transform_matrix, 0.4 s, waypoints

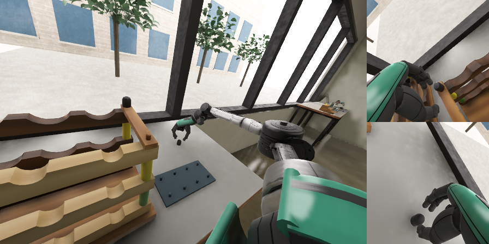R 530 -574 809, 0 0 -100, 89 45 0, 34, tips 15 22 124, 24 72 125, 6 72 125, -10 40 66, -21 39 59. L 574 78 1141, 0 0 -100, -95 32 0, 40, tips 15 -19 124, 23 -74 125, 6 -74 125, -10 -40 66, -22 -39 59. Base. Head -50 17. Camera 177 -72 1215, 52 -73 -45, -74 -64 19
right matrix: -0.453 0.892 0.001 0.530 0.892 0.453 -0.004 -0.574 -0.004 0.000 -1.000 0.809; gripper: 0.034; thumb: 0.015 0.022 0.124; index: 0.024 0.072 0.125; middle: 0.006 0.072 0.125; ring: -0.010 0.040 0.066; little: -0.021 0.039 0.059
left matrix: -0.324 -0.946 0.001 0.574 -0.946 0.324 0.002 0.078 -0.002 0.000 -1.000 1.141; gripper: 0.040; thumb: 0.015 -0.019 0.124; index: 0.023 -0.074 0.125; middle: 0.006 -0.074 0.125; ring: -0.010 -0.040 0.066; little: -0.022 -0.039 0.059
base: 0.000 0.000 0.000
head: -0.873 0.305

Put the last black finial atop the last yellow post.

right matrix: -0.452 0.892 0.001 0.530 0.892 0.452 -0.004 -0.575 -0.004 -0.001 -1.000 0.782; gripper: 0.033; thumb: 0.015 0.023 0.124; index: 0.024 0.070 0.125; middle: 0.006 0.070 0.125; little: -0.021 0.039 0.060
left matrix: -0.324 -0.946 0.001 0.574 -0.946 0.324 0.002 0.078 -0.002 0.000 -1.000 1.140; thumb: 0.015 -0.020 0.124; index: 0.024 -0.074 0.125; ring: -0.010 -0.041 0.065; little: -0.021 -0.039 0.059
